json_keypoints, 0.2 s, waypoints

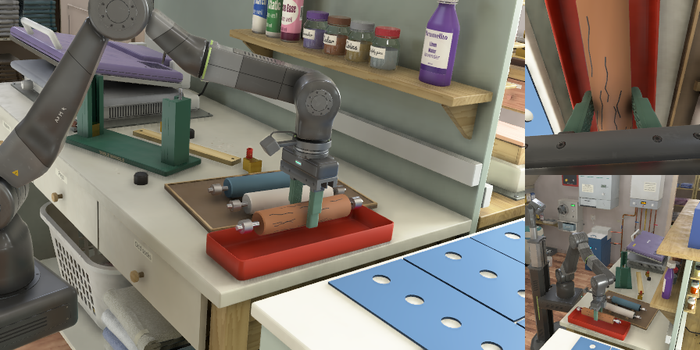R 451 -441 67, 0 0 -100, 20 98 0, 43. Camera -444 -1162 570, 69 64 -35, 70 -71 7
{"arm": {"points": [451.9, -441.2, 187.1, 445.0, -471.8, 67.0, 457.8, -409.6, 67.2]}}

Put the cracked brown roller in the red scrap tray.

{"arm": {"points": [452.1, -441.7, 162.0, 446.3, -467.4, 41.9, 456.6, -415.1, 42.1]}}
